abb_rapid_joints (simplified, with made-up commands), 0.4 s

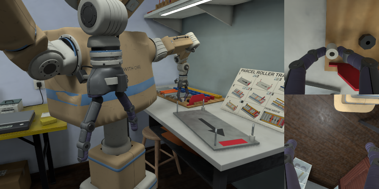R joints 148 43 -123 138 -66 33 91, 269 -275 246, 0 0 -100, 0 100 0, 126, tips 0 -74 146, 0 74 147. L joints 125 72 95 74 57 19 7, -24 721 43, 0 0 -100, 36 93 0, 15, tips 0 17 145, 0 -15 146. Torso joints 494. Base. Camera 540 -533 428, -58 78 -24, 81 59 -3
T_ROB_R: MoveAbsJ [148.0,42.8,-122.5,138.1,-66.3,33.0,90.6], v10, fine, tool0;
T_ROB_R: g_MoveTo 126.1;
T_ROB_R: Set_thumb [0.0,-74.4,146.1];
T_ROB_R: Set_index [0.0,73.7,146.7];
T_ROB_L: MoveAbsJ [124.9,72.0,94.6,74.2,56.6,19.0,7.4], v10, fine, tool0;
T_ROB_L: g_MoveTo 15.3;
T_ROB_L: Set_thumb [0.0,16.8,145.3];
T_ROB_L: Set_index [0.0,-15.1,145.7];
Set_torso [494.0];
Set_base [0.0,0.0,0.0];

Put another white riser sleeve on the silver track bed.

T_ROB_R: Set_index [0.0,73.6,146.8];
T_ROB_L: MoveAbsJ [127.6,63.3,78.2,82.2,70.9,18.1,8.6], v200, fine, tool0;
T_ROB_L: g_MoveTo 0.7;
T_ROB_L: Set_thumb [0.0,10.0,143.0];
T_ROB_L: Set_index [0.0,-4.8,141.8];
Set_base [0.1,-0.3,0.0];
